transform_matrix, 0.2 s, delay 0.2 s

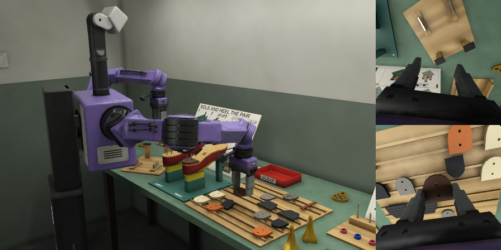R 452 -361 85, 1 0 -100, -23 97 0, 54. L 360 259 211, 0 0 -100, -14 99 0, 68. Base. Camera -201 -1443 621, 37 90 -23, 92 -39 -3
right matrix: -0.972 -0.235 0.007 0.452 -0.235 0.972 0.005 -0.361 -0.008 0.003 -1.000 0.085; gripper: 0.054
left matrix: -0.990 -0.140 -0.001 0.360 -0.140 0.990 0.004 0.259 0.000 0.004 -1.000 0.211; gripper: 0.068
base: 0.000 0.000 0.000

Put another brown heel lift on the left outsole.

right matrix: -0.972 -0.236 0.002 0.419 -0.236 0.972 0.004 -0.270 -0.003 0.003 -1.000 0.164; gripper: 0.050
left matrix: -0.990 -0.140 -0.001 0.360 -0.140 0.990 0.003 0.260 0.000 0.003 -1.000 0.211
